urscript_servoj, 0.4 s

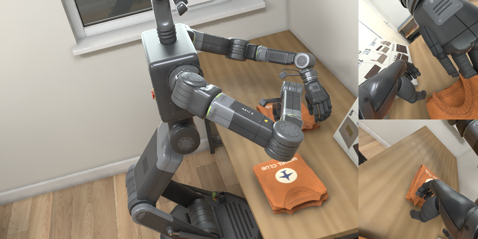R joints 62 42 -82 109 79 -58 -27, 362 -73 93, 0 -11 -99, 0 99 -11, 44, tips 16 17 125, 21 76 125, 4 77 126, -12 77 122, -28 78 109. L joints 59 10 -66 64 86 -61 -51, 500 -74 92, 0 -10 -99, 0 99 -10, 44, tips 15 -17 124, 21 -76 125, 4 -76 125, -13 -77 122, -28 -79 110. Torso joints 330. Base. Camera -77 -1348 1174, 3 81 -59, 97 -17 -19
servoj([1.0848, 0.7270, -1.4395, 1.9101, 1.3861, -1.0069, -0.4711]) # right
rq_move(138) # right
set_thumb([0.016, 0.017, 0.125]) # right
set_index([0.021, 0.076, 0.125]) # right
set_middle([0.004, 0.077, 0.126]) # right
set_ring([-0.012, 0.077, 0.122]) # right
set_little([-0.028, 0.078, 0.109]) # right
servoj([1.0325, 0.1717, -1.1511, 1.1166, 1.5093, -1.0562, -0.8961]) # left
rq_move(138) # left
set_thumb([0.015, -0.017, 0.124]) # left
set_index([0.021, -0.076, 0.125]) # left
set_middle([0.004, -0.076, 0.125]) # left
set_ring([-0.013, -0.077, 0.122]) # left
set_little([-0.028, -0.079, 0.110]) # left
set_torso([0.330])
set_base([0.000, 0.000, 0.0000])

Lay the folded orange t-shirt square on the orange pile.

servoj([1.0735, 0.6906, -1.4558, 1.8858, 1.3807, -0.9438, -0.4695]) # right
rq_move(111) # right
set_thumb([0.015, 0.012, 0.125]) # right
set_index([0.021, 0.081, 0.125]) # right
set_middle([0.004, 0.082, 0.126]) # right
set_ring([-0.012, 0.082, 0.122]) # right
set_little([-0.028, 0.083, 0.109]) # right
servoj([1.0377, 0.2053, -1.1572, 1.1261, 1.5015, -1.0821, -0.9022]) # left
rq_move(112) # left
set_thumb([0.015, -0.012, 0.124]) # left
set_index([0.021, -0.081, 0.125]) # left
set_middle([0.004, -0.081, 0.125]) # left
set_ring([-0.013, -0.082, 0.122]) # left
set_little([-0.028, -0.084, 0.110]) # left
set_base([0.000, 0.000, -0.0002])
